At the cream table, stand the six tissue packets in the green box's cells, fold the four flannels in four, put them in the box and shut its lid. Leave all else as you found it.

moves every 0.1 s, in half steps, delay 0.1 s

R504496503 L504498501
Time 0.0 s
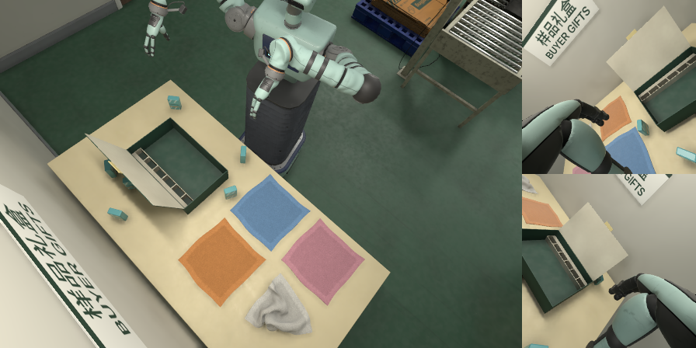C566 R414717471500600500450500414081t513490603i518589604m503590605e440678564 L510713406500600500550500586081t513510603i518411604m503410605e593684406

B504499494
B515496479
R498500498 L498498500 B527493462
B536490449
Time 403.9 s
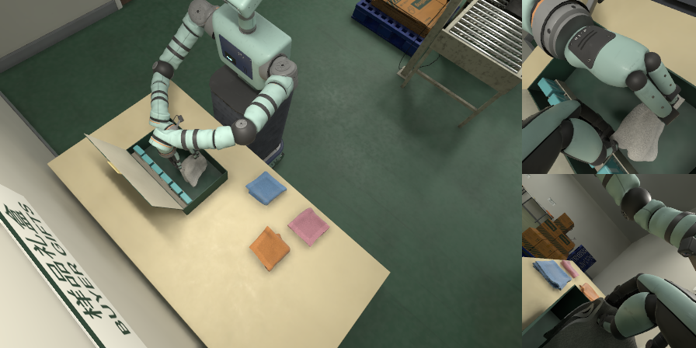C566 R446785392545579458558439446004t513536602i518552606m503553606e403771492 L433785377545579459558439446000t510462602i515450605m504457602e498721384

R487512516497500495500 L487512516494500497500
R486508518 L484510517m500503499
R484508517 L484508517i502520491
R483508517 L484506519
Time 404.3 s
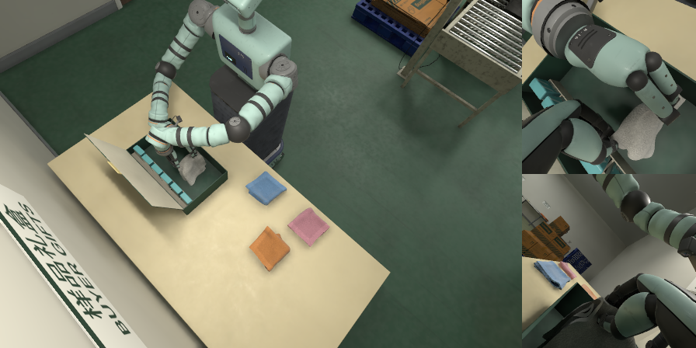C566 R443788395547577456556436447004t513536602i518552606m503553606e405776496 L430788380547577456556436448000t510462602i515450605m504457602e492723388

R484506517 L484506519i501521491
R484506519 L484506517
R484506519502500502500 L484506517502500502500t504480489
R484506517 L484506517504500503500m500502499
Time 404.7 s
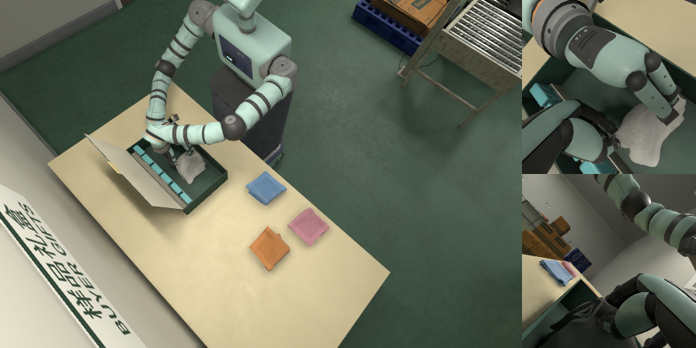C566 R439790399547577456556436447004t513536602i518552606m503553606e404777500 L426790384547577456557436448000t514462602i520450606m504458602e488725390

R484506517504498503500 L484506517504500503500
R483504517503498505500 L484506517503500505500t502479489
R484504517503500505500 L484504517503502505500
R484504517504500503500 L484504519503502505500
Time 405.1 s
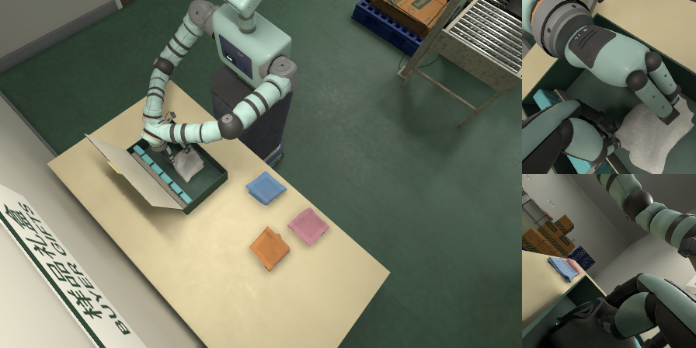C566 R435792402545579459558439446004t513536602i518552606m503553606e401777503 L422792388545579459558439446000t514462602i520450606m503459602e486727393

R484506517505500505500 L484504517503500505500
R484506517505500507500 L486504518505500507500e488506510
R484506517507500507500 L486506518506500509500m500502499e493506507
R484504517509500508500 L485506515508500510500
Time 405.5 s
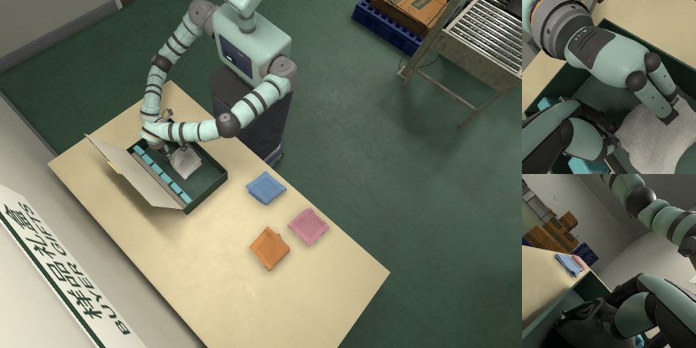C566 R431794406541583462561444444004t513536602i518552606m503553606e399776506 L418794392541582461560443444000t514461602i521450606m503459602e484728395

R485504515508500510500 L487506516508500510500
R485506515508500510500 L486504518508500510500
R485506515508500510500 L486506518508500510500i496521491
R487506516508500510500 L487506516508500510500
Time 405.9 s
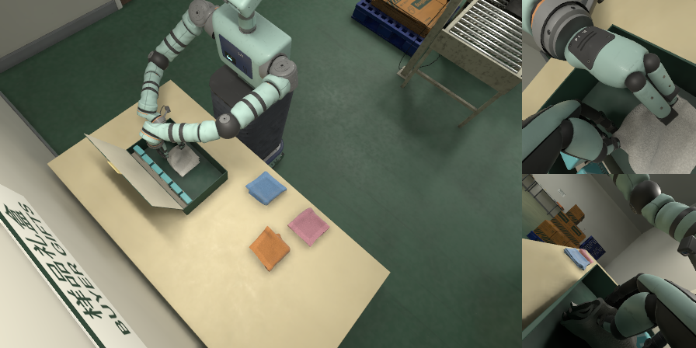C566 R427797410535588468564453440004t513535603i518552606m503553605e394772509 L414796396534588467565453440000t513461602i520450606m503459602e483731396

R487506516510500510500 L487508514510500510500
R487508516510500512500 L487510514510500512500t504479489
R487510514510500512500 L487510514510500512500i499522490
R489510514510498512500 L489510514510500512500m501502499
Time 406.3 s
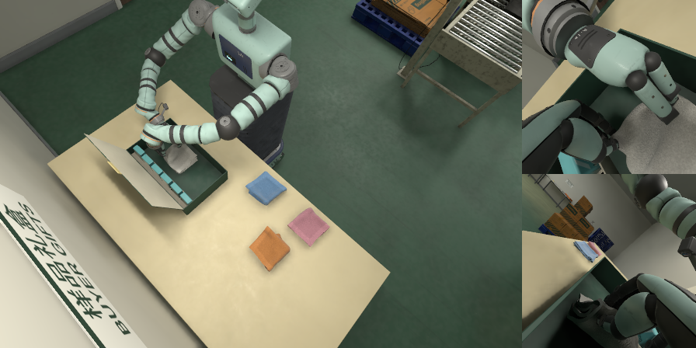C566 R424799413528592474567462437004t513535603i518551605m503553605e392770510 L410799399528592473568461437000t511461602i517449606m503459602e483734396

R487510514510498512500 L489510514512500512500
R487510514510500512500e486480497 L489510514512500512500
R490512512512500512500 L491512513510500512500
R490512510510500512500 L492512511510500512500
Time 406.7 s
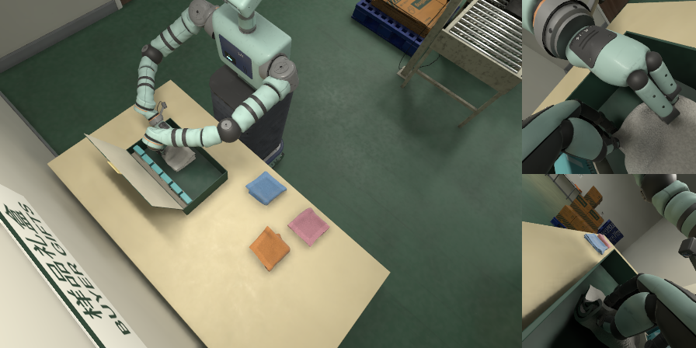C566 R420802416520596481571473435004t513535603i518551605m503552605e389767510 L407802402520596482571473434000t513461602i520450606m504459602e484738396

R492512511510500510500 L492512511510500512500
R492512511510500510500 L494512511508500510500
R492512509508500510500 L494512509508500510500
R495510507506500509500 L495510507508500510500
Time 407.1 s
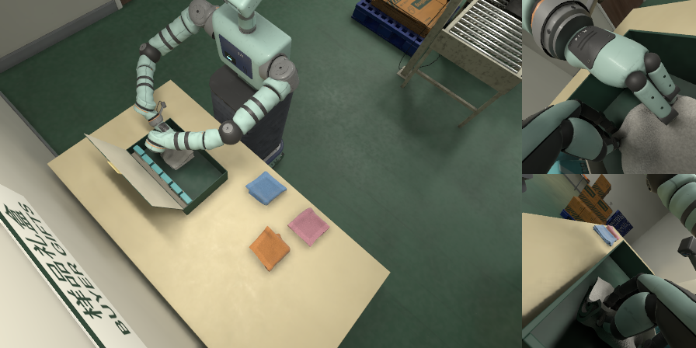C566 R418806418512599489572483433004t513534603i518550605m503552605e388764509 L404806404512599489572483433000t513460602i520450606m504459602e485743396

R497506506507500507500 L499508506505500507500
R499504506505500505500 L499504506503500505500
hold
hold
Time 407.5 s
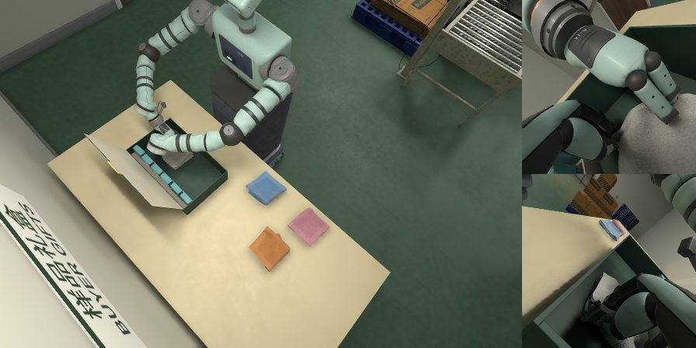C566 R417808420508599493573489432004t513534603i518550605m503551604e387763509 L403808405508599493573489432000t513460602i520450606m504459602e486746397

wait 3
L504496501
hold
L504498501
hold
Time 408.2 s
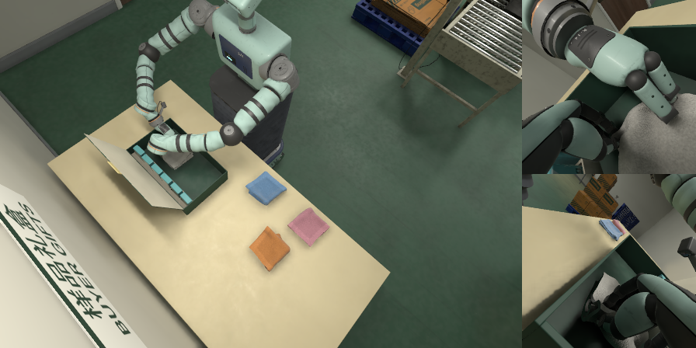C566 R417808420508599493573489432004t513534603i518550605m503551604e387763509 L403808405508599493573489432000t513460602i520450606m504459602e486746397

hold
Lt503480489
Rt502517492i499487495m501495498 Lt502488494i497516494m500498501
Rt501502499i500497499m500499500 L504494503t500503500i497505498m500492503
Rt500492501i500504500m500503501 Lt500514502i498497499m499488503
Rt500491501i500505500 Lt500516503i498496499m499488503
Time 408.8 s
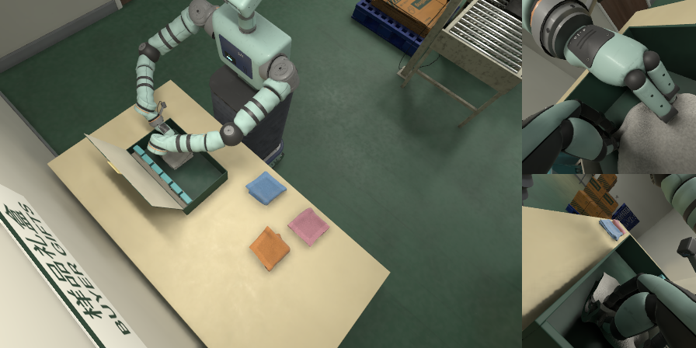C566 R417808420508599493573489432006t513533604i518550605m503552605e387763509 L403808405508599493573489432000t512461602i519449606m504457603e486746396

Rt500491500m500503500 L502498500t501516502i499495499m500491502
Ri500503500m500503500 Lt500508501i500497500
Rt500498500m500502500 Lt500502500m500499500
R502496500t500498500i500505500m500503500 Lt500501500i500498500m500498500
